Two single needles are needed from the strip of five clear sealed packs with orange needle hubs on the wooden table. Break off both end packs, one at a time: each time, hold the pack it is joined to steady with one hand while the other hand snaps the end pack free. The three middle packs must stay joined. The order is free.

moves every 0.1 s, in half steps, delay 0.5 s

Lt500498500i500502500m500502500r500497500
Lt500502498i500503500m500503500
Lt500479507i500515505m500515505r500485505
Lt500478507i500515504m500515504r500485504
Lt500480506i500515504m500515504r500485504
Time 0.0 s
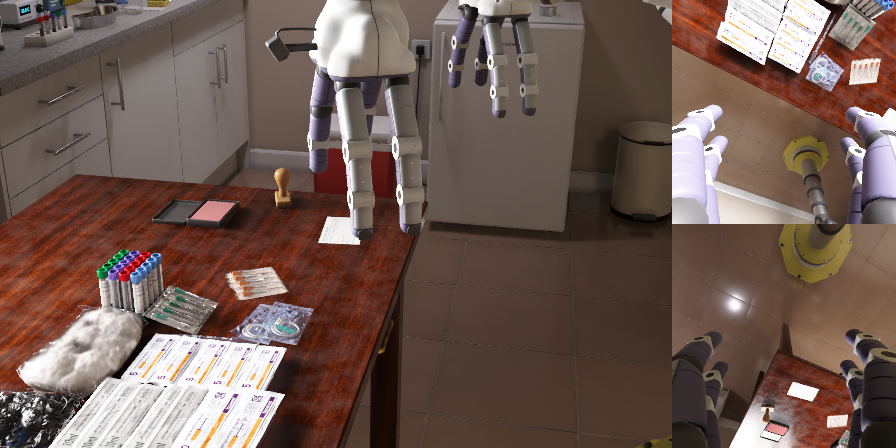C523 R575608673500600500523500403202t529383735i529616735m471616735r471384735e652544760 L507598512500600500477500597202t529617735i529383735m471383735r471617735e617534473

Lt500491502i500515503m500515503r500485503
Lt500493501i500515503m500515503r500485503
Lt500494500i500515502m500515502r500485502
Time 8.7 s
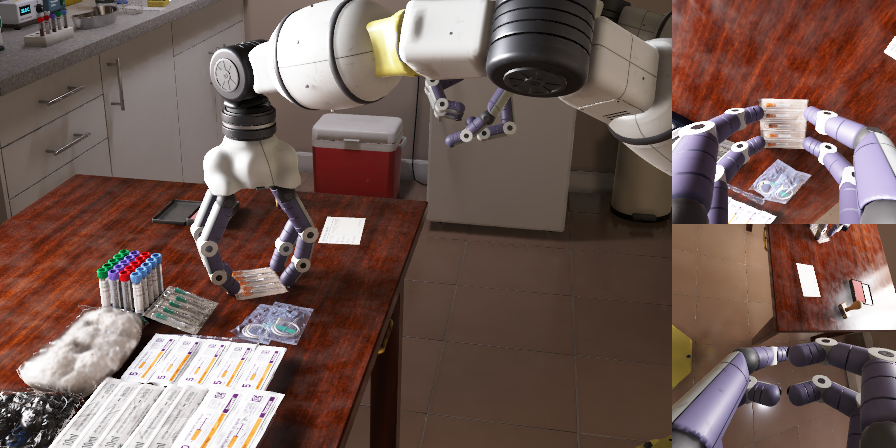C523 R560637687451579463413459528000t500500734i529518673m471518673r471482673e668598813 L465660578500600500595500532066t529546734i529455734m471454734r471547734e561552513

L521504499500506500500
L553504501500514500500
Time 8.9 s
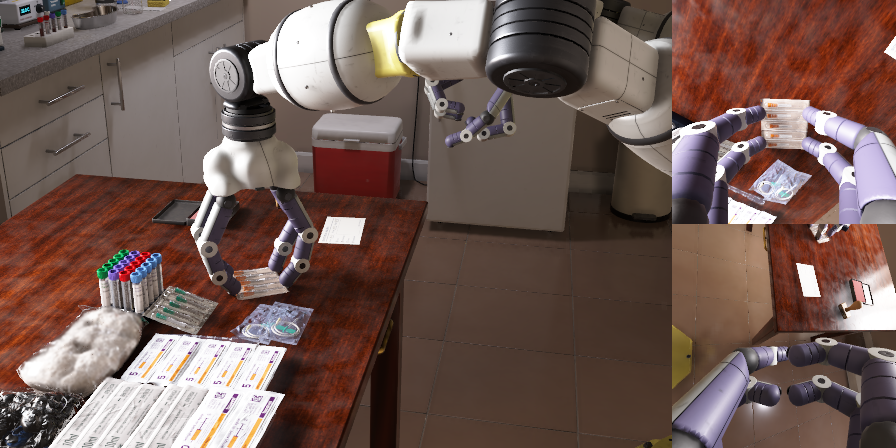C523 R560637687451579463413459528000t500500734i529518673m471518673r471482673e667598812 L465660578500600500595500532056t529539733i529458734m471457734r471546734e561552513

L573502501502518501500
L579502506502520501500
L577502510500520500500
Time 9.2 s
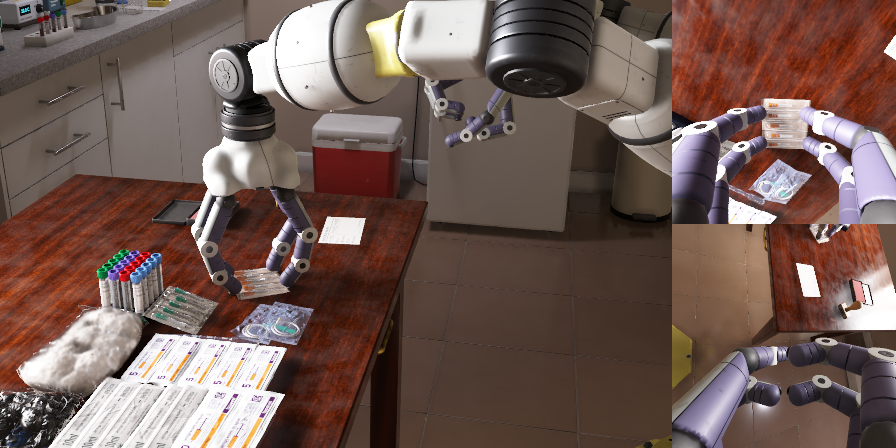C523 R560637687451579463413459528000t500500734i529518673m471518673r471482673e667598813 L465660578500600500595500532054t529538733i529458734m471457734r471546734e561552513

L576504514500520497500
L573504517500520497500
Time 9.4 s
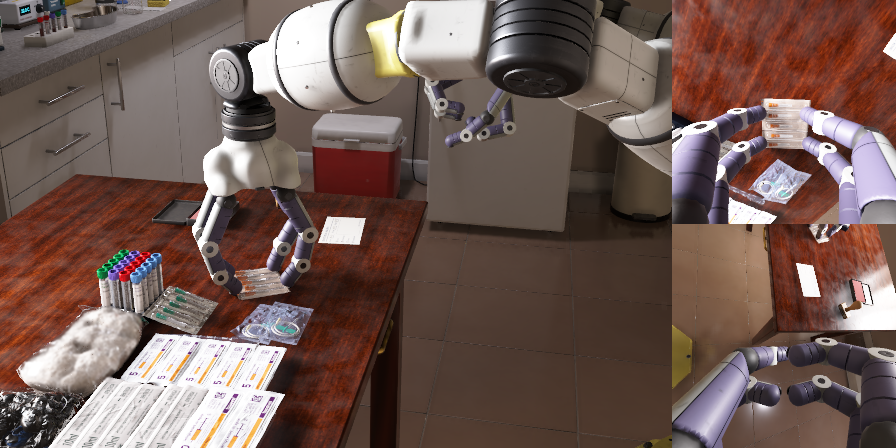C523 R560637687451579463413459528000t500500734i529518673m471518673r471482673e668598813 L468660578500600500596500529054t529538733i529458734m471457734r471546735e563551510

L571502520501522496500m500509498
L567502522502520497500
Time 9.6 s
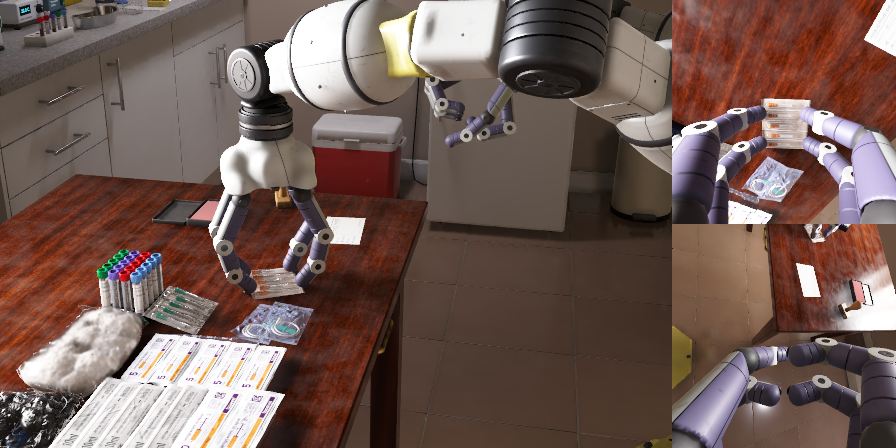C523 R560637687451579463413459528000t500500734i529518673m471518673r471482673e668598813 L474660578500600500597500524054t529538733i529458734m471457734r471546735e565551507

L563502527502520497500
L560502530501520498500
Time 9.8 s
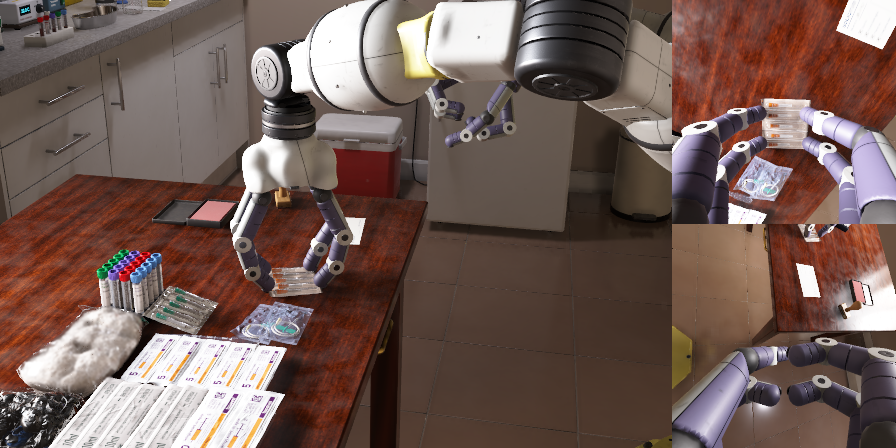C523 R560637687451579463413459528000t500500734i529518673m471518673r471482673e668598813 L484660580498600499599502515054t529538733i529459734m471457734r471546735e569550500

L558502533500520497500
L555502536501518496500
